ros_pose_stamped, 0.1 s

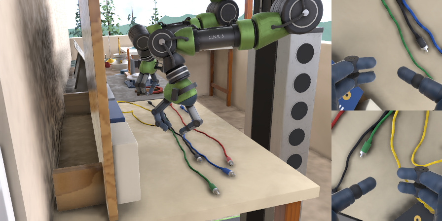R 306 -246 87, 10 4 -99, 68 73 10, 29, tips 0 -24 130, 12 22 131, -12 22 130. L 324 178 85, 15 -10 -98, -72 67 -18, 30, tips 0 24 130, 12 -23 131, -12 -23 131. Base. Camera 550 942 395, -25 -92 -30, -96 27 -3
right_pose: {position: {x: 0.3062, y: -0.2460, z: 0.0866}, orientation: {x: 0.368, y: 0.928, z: 0.037, w: 0.040}}
right_gripper: {position: 0.0289}
right_thumb: {thumb_x: 0.0000, thumb_y: -0.0235, thumb_z: 0.1295}
right_index: {index_x: 0.0115, index_y: 0.0224, index_z: 0.1306}
right_middle: {middle_x: -0.0115, middle_y: 0.0224, middle_z: 0.1304}
left_pose: {position: {x: 0.3236, y: 0.1778, z: 0.0854}, orientation: {x: -0.399, y: 0.913, z: -0.076, w: 0.046}}
left_gripper: {position: 0.0296}
left_thumb: {thumb_x: 0.0000, thumb_y: 0.0237, thumb_z: 0.1298}
left_index: {index_x: 0.0115, index_y: -0.0229, index_z: 0.1307}
left_middle: {middle_x: -0.0115, middle_y: -0.0230, middle_z: 0.1306}
base: {forward: 0.0000, left: 0.0000, turn_left: 0.000}

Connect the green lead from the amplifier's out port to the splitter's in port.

right_pose: {position: {x: 0.2856, y: -0.2440, z: 0.0762}, orientation: {x: 0.459, y: 0.887, z: 0.024, w: 0.047}}
right_gripper: {position: 0.0290}
right_thumb: {thumb_x: 0.0000, thumb_y: -0.0228, thumb_z: 0.1294}
right_index: {index_x: 0.0115, index_y: 0.0218, index_z: 0.1305}
right_middle: {middle_x: -0.0115, middle_y: 0.0218, middle_z: 0.1303}
left_pose: {position: {x: 0.3078, y: 0.2483, z: 0.0750}, orientation: {x: -0.500, y: 0.864, z: -0.041, w: 0.046}}
left_thumb: {thumb_x: 0.0000, thumb_y: 0.0238, thumb_z: 0.1297}
left_index: {index_x: 0.0115, index_y: -0.0231, index_z: 0.1306}
left_middle: {middle_x: -0.0115, middle_y: -0.0231, middle_z: 0.1305}
base: {forward: 0.0001, left: 0.0001, turn_left: 0.000}
